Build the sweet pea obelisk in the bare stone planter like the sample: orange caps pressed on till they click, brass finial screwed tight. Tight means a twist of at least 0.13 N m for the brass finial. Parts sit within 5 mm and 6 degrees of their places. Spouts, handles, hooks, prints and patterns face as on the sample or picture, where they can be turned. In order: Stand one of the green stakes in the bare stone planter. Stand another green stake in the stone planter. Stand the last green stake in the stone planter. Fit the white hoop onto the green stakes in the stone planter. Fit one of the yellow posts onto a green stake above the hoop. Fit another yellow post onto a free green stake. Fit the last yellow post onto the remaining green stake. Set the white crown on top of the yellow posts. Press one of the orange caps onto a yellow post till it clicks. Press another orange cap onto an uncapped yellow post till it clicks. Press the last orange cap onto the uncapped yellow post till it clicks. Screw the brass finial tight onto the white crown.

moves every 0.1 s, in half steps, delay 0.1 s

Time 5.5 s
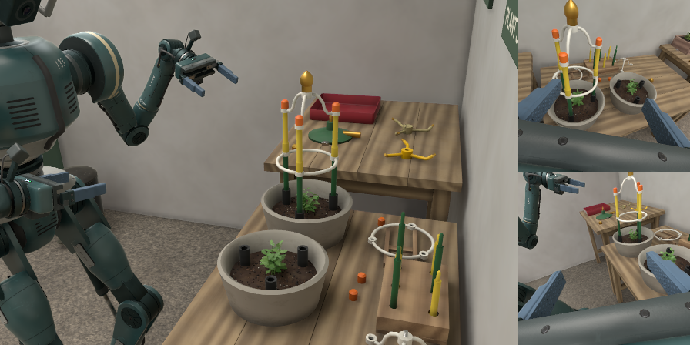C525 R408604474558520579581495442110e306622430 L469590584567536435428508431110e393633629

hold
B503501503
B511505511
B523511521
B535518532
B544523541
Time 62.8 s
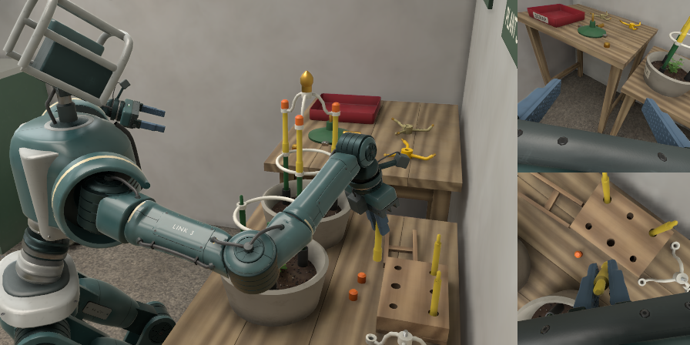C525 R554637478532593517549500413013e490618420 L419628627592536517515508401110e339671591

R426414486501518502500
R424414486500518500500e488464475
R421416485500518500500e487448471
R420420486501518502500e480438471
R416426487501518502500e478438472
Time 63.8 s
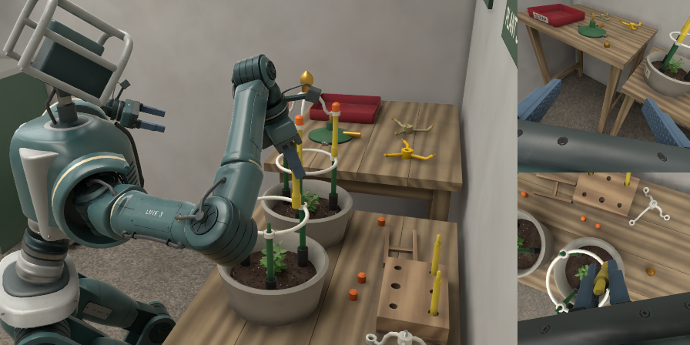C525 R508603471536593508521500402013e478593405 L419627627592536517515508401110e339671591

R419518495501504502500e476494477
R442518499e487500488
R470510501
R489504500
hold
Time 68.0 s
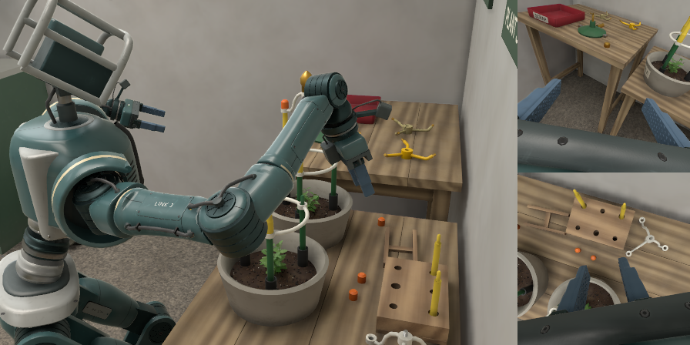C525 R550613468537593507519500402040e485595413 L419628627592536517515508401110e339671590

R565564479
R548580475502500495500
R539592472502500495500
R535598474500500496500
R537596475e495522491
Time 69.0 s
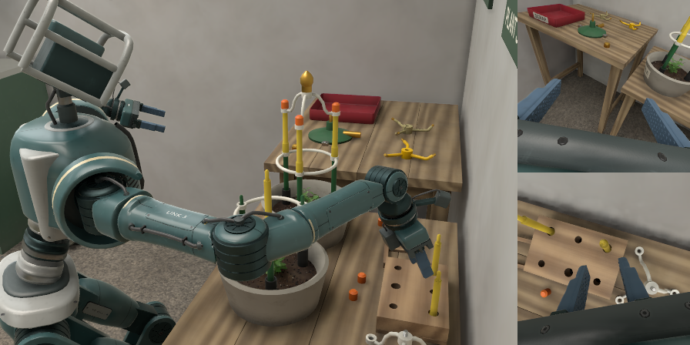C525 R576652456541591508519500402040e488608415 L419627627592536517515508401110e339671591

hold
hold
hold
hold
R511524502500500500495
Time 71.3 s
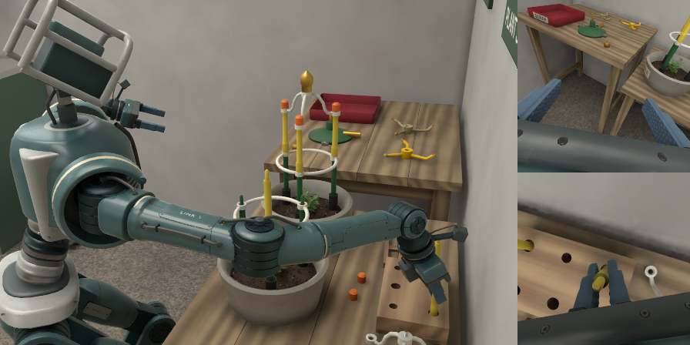C525 R585669458541591508519500402013e493614425 L419628627592536517515508401110e339671591

R498442501
R493446503
R478444509500498500500
R458440518
R441434525500496500500
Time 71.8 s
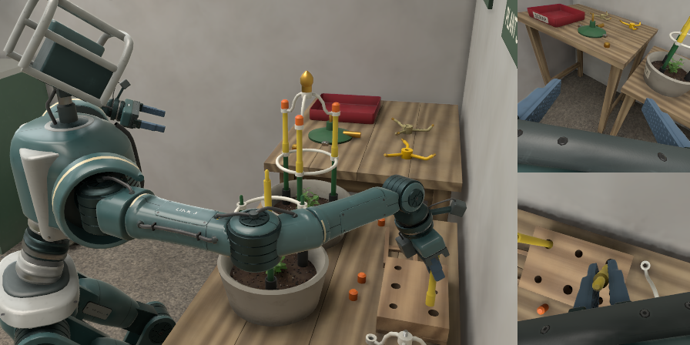C525 R580653460541591508519500402013e491608421 L419628627592536517515508401110e339671591

R432428528501492502500
R426426531501490502500
R423428534500488500500
R421430535500486500500
R421430535501484502500
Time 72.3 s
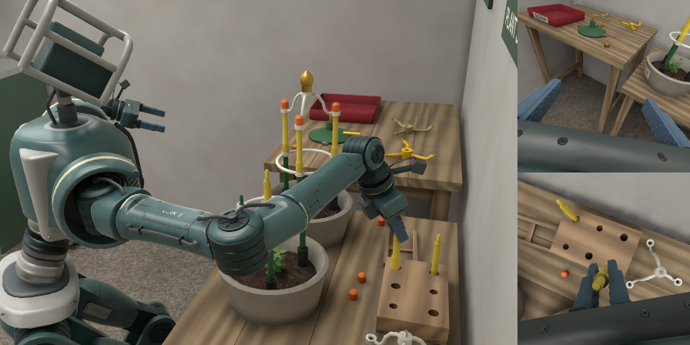C525 R560635468541591512529500404013e485603411 L419628627592536517515508401110e339671591

R420432537501484502500e485478482
R418436538501482502500e489478489
R414438539501482502500e490478491
R414440539501480502500
R411444541500480500500
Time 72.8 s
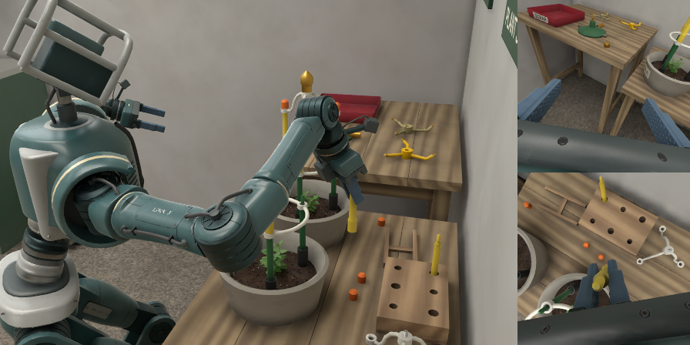C525 R538618478538591519544500410013e482598408 L419628627592536517515508401110e339671590

R409448542500480500500
R406454540501482502500
R404458541501482502500
R403466542501484502500
R399474543501484502500
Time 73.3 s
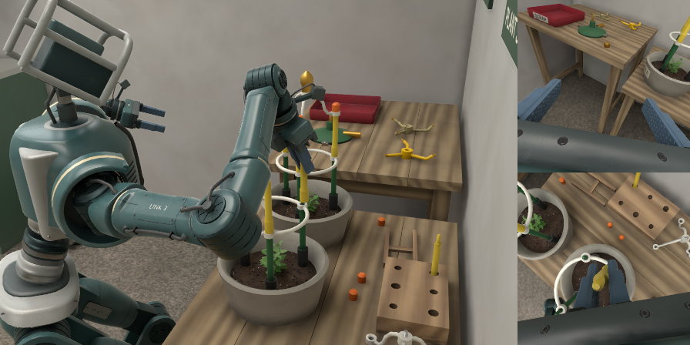C525 R513606488535590524557500418013e482593410 L419628627592536517515508401110e339671590

R396484542501486502500
R395494540501488502500e505472519
R398504535501492502500e503470520
R404510528501494502500
R423510523
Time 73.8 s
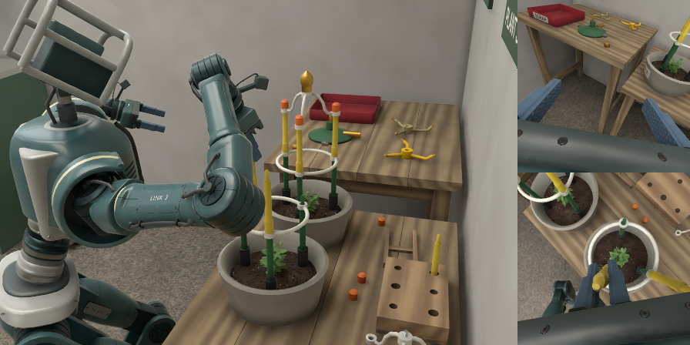C525 R486605497533590527564500424013e484586415 L419628627592536517515508401110e339671591

R444508515
R471506507499498503500
R491502504
hold
hold
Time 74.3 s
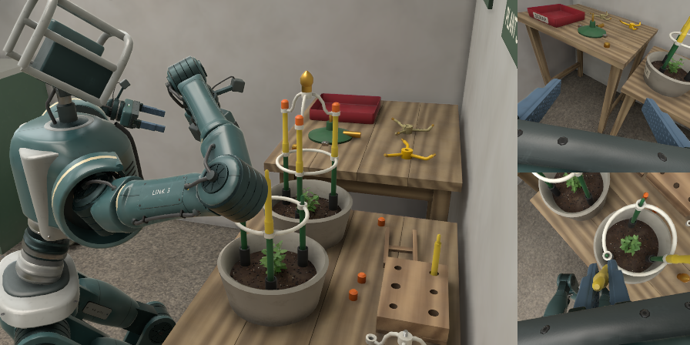C525 R479606499531591527565500424013e485583418 L419628627592536517515508401110e339671591

R512506510
R525512520
R528518522
R522520517
R510522509
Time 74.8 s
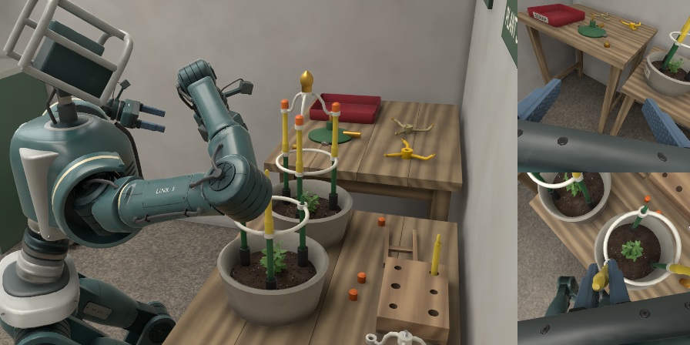C525 R484609503531591527565500424013e487585420 L419628627592536517515508401110e339671591

R503520503
R500520500
R500520500
R500524500
R499534498
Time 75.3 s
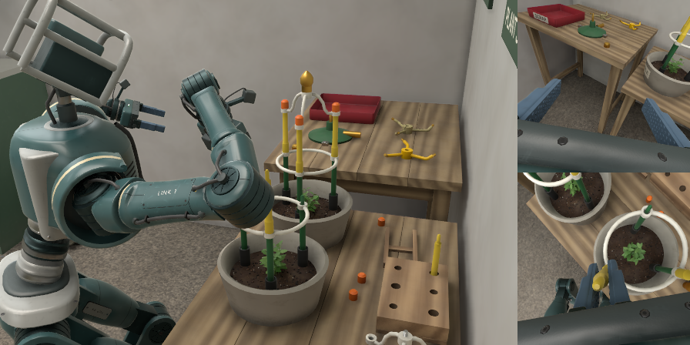C525 R484614503532591527565500424013e487587420 L419627627592536517515508401110e339671591

R500536500
R500532500
R500524500
hold
hold
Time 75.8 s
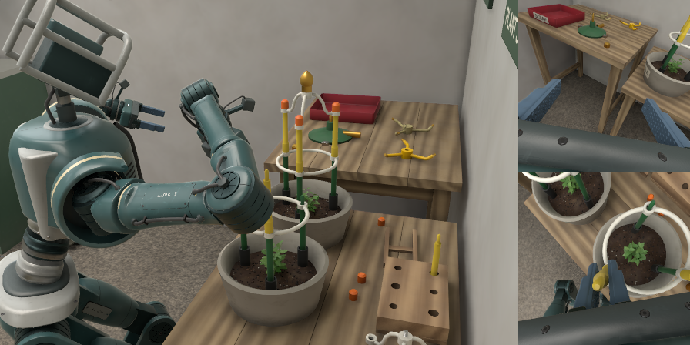C525 R484618503533590528565500424013e487589419 L419628627592535517515508401110e339671590

R500512500
R500506500499498503510
R502504499499500503509
R502502499498500501500
hold
R497496497500500500507
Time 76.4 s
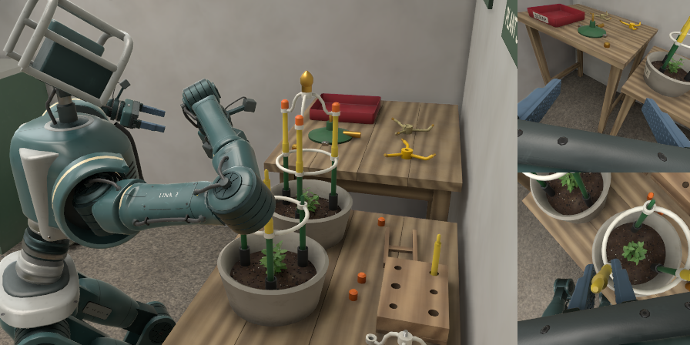C525 R484618503532591527565499424022e487589420 L419628627592536517515508401110e339671591

R486482486
R475464473500500500517e481478479
R472444460502500499500e474478471
R479434450e473486468
R500438451501502497500e474494465
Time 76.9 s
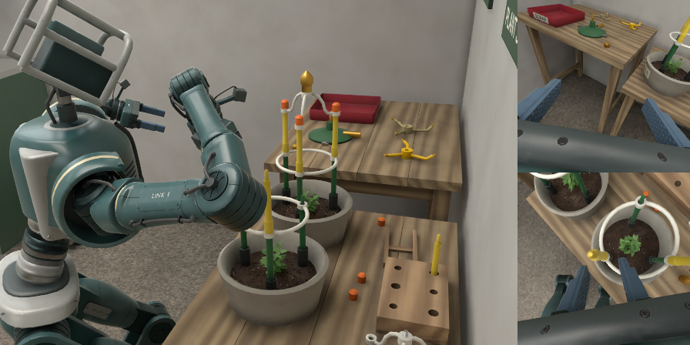C525 R479607495532591528565500424040e483586414 L419627627592536517515508401110e339671591

R525448454
R555462459501502497500
R580474463502502495500
R599492468504504494500
R608508475505504492500
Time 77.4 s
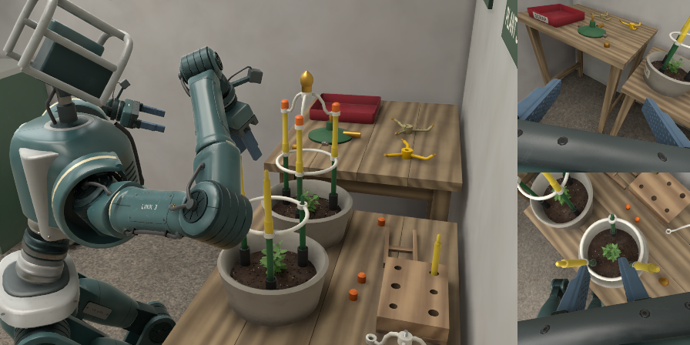C525 R495598485536589529564500423040e478590406 L419627627592536517515508401110e339671591

R611522481505504492500
R608532484505504492500
R607542489506504489500
R604548492506504489500
R600554493507504491500e498520494
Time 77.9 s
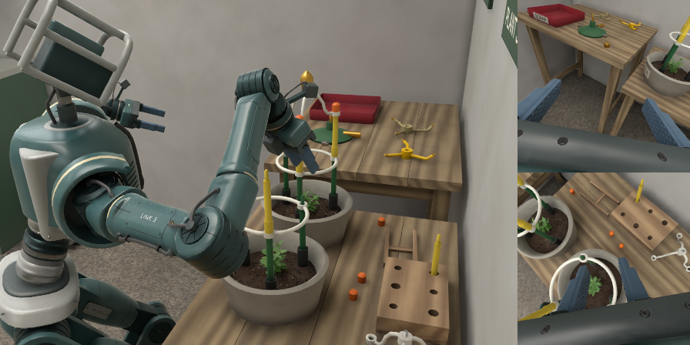C525 R523607481543584533561500421040e477599402 L419627627592536517515508401110e339671591

R599558494507504491500e498518494
R594564498506504489500e502518499
R592570501506504489500
R589572502507504491500
R585574504507504491500
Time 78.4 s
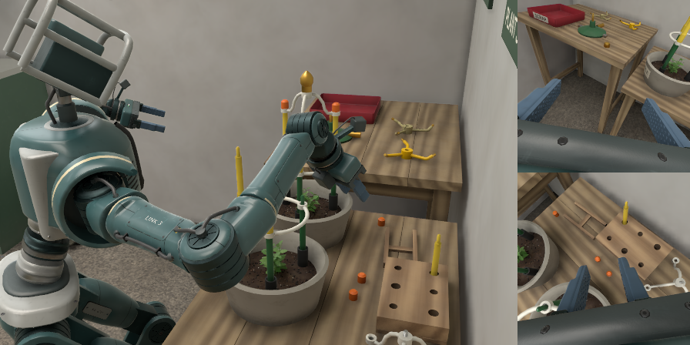C525 R548624480551578536558500419040e478604403 L419628627592536517515508401110e339671590

R585576508507504491500
R583578511505504492500
R582578513504502494500
R581576516504502494500
R581572520505502496500
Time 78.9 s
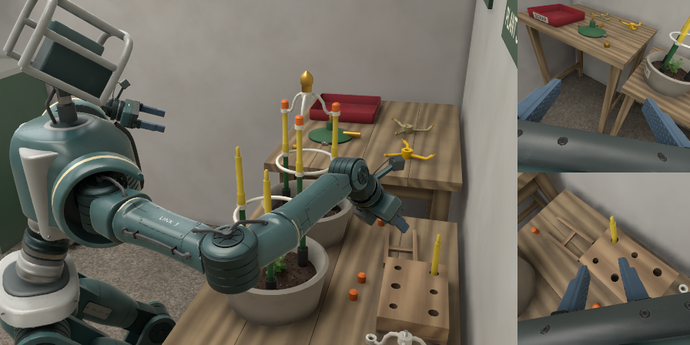C525 R571644482556574537556500417040e485610411 L419627627592536517515508401110e339671590

R578566524503502497500
R564550522
R546534519501500497500
R524516512
hold
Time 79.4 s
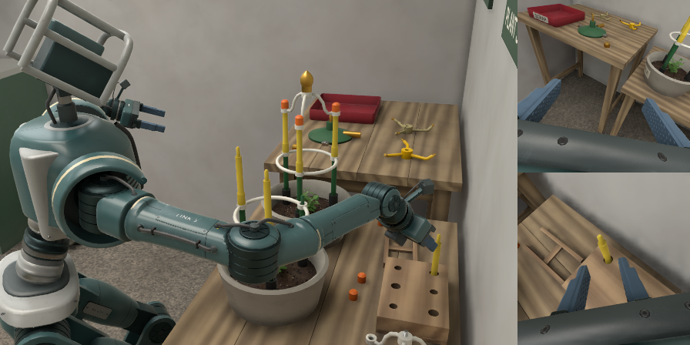C525 R586655486558572538555500417040e492615423 L419628627592536517515508401110e339671590

hold
hold
R517518511500500500496
R533538519501500502490
R541552527
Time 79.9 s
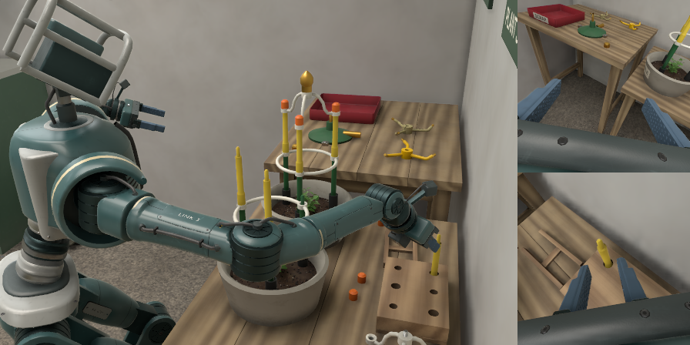C525 R589659488558572538555500417030e493617428 L419628627592536517515508401110e339671590

R543552528500500500496
R537546524
R526534518
R514518508
R505506502
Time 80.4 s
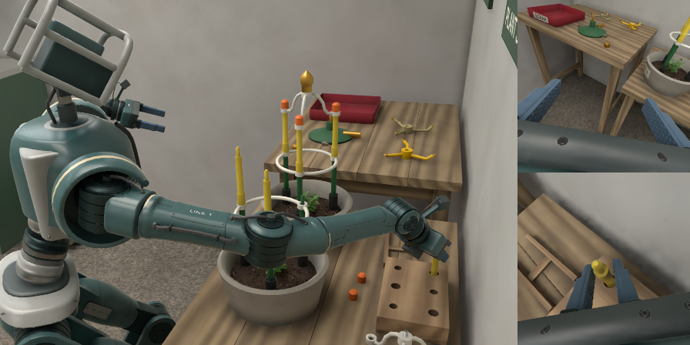C525 R597669494558572539555500417026e497622443 L419628627592536517515508401110e339671590

hold
R501498502500500500475
hold
hold
hold
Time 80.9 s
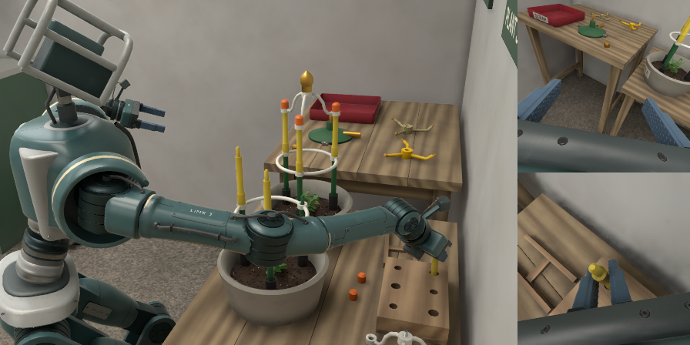C525 R598669494558572538555500417014e497622443 L419628627592536517515508401110e339671590

hold
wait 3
R500478500
R500454500
R498434501
R495426504
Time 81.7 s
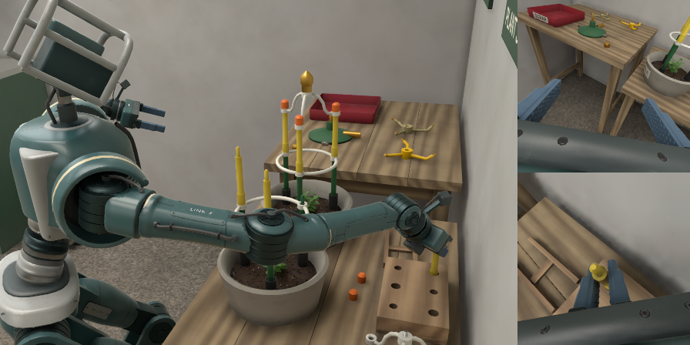C525 R597663494558572539555500417013e497618442 L419628627592536517515508401110e339671590

R484418508500504500500e502454478
R469410519
R455410522500506500500
R445416525501510502500
R437422526500512500500
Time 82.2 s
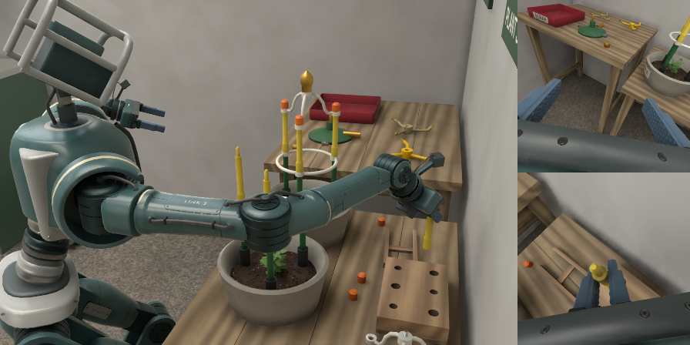C525 R590640498559572536552500414013e496606434 L419628627592536517515508401110e339671591

R433426526500512500500
R428430524500514500500
R423436523501516502500
R418442521503516501500
R414446520502516499500
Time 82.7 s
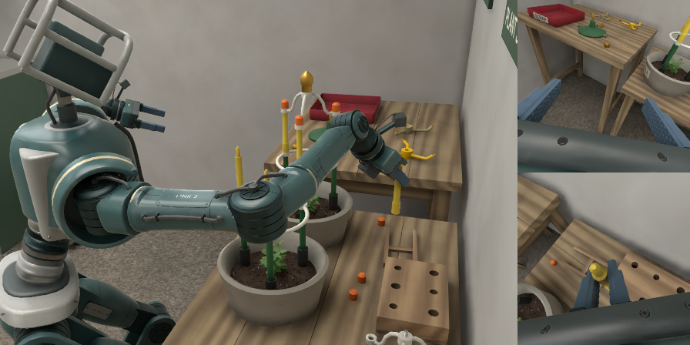C525 R570622504563572528540500408013e493598428 L419628627592536517515508401110e339671591

R410452517500516500500
R407458514499516503500e493468498
R404464511501514502500e493468498
R401468510500512500500
R398476509501512502500
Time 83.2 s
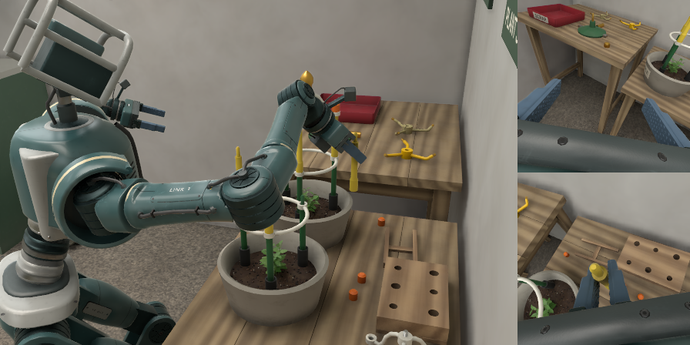C525 R545610507567571519527500404013e491590427 L419627627592536517515508401110e339671590

R398482509499510503500
R400484508499508503500
R407488510501506502500
R425492512
R448494509e497478514
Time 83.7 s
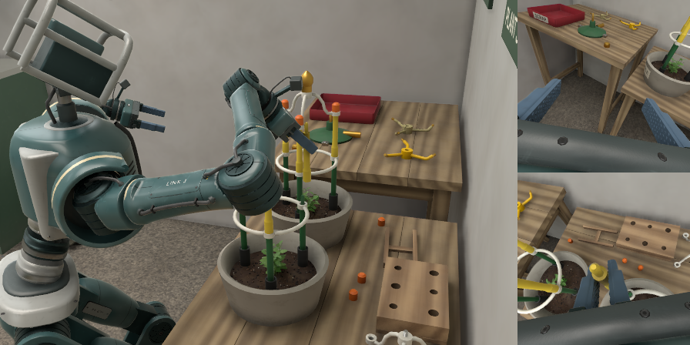C525 R522606509569571514519500402013e491586429 L419628627592536517515508401110e339671590

R472496506e497484510
hold
hold
hold
R515506477498500501500
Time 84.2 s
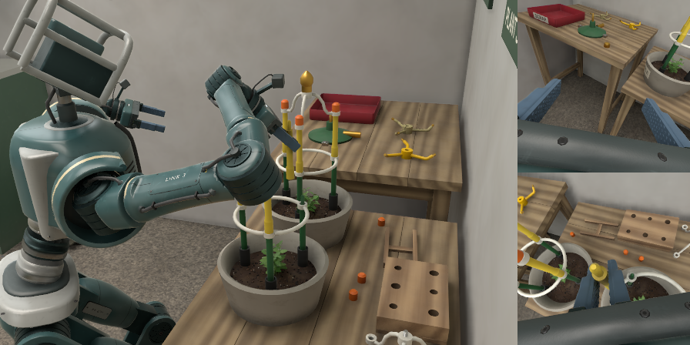C525 R515605510568572513519500402013e491583431 L419627627592536517515508401110e339671590

R530512454
R531518447498500501500
R523522459
R513522478
R505520492
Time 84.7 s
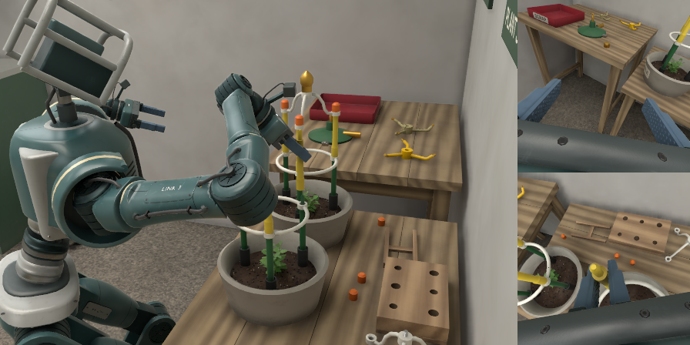C525 R521609500568573513519499402013e488589421 L419628627592536517515508401110e339671590

R500520500
R498524501
R500528500
R500536500
R500538500
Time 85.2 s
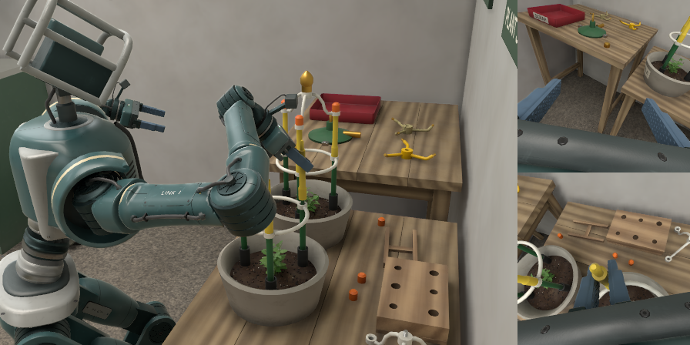C525 R521614500568572513519499402013e488591420 L419627627592536517515508401110e339671590

R502534499
R500526500
hold
hold
R502516499
R500506500497500503510
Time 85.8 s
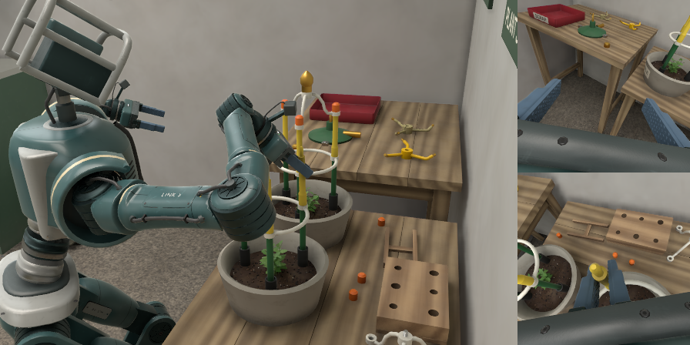C525 R521616500569571513519500402013e488593419 L419628627592535517515508401110e339671590

R500504500497500503509
hold
R500498500
R497498499500500500504
R479490495
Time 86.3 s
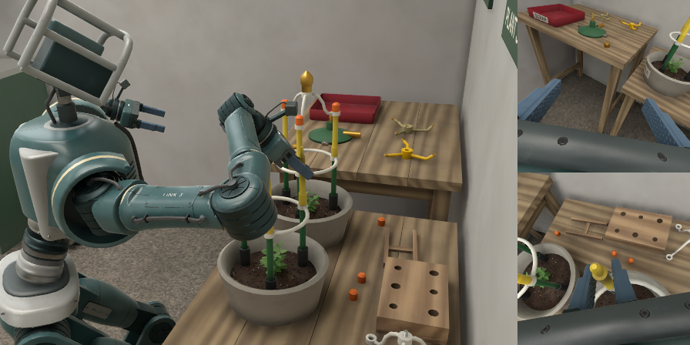C525 R521617500568572512519499402022e489592420 L419627627592536517515508401110e339671590

R459478488501502502507e491480493
R446464476503504501500
R444454461503504503500
R456448448504506505500
R476446438505510507500
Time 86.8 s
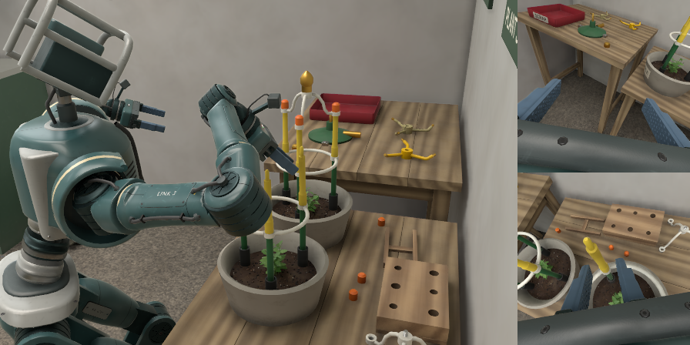C525 R509609493567573512517501401033e484588414 L419628627592536517515508401110e339671590

R501450435505514507500
R522454436507516508500
R542466441508516510500
R558480450508516510500
R569502463508518510500
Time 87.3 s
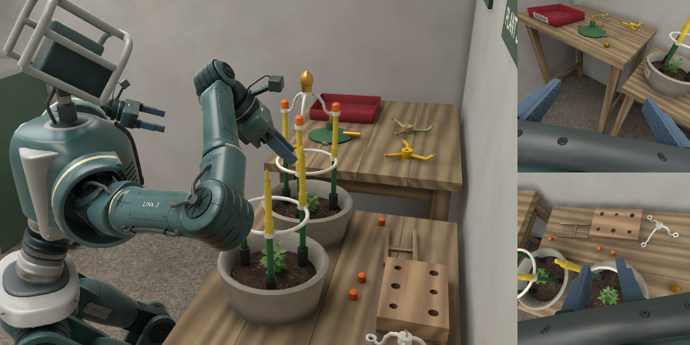C525 R514597477563577509504508400033e478590406 L419627627592536517515508401110e339671590

R577522472510520509500
R581544482511524511500
R579562487511526513500e508516503
R569578490514526514500e504516500
R560586488514526514500
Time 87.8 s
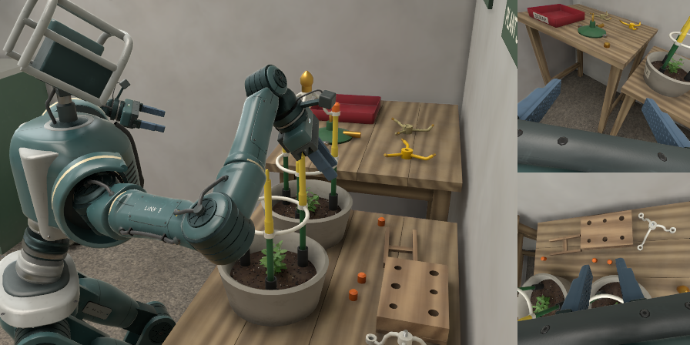C525 R534607472555583504482517403033e480595406 L419628627592536517515508401110e339671590

R551592482514528514500
R543594477514526514500
R533596470514524514500
R528596461513524512500
R523594455511522511500
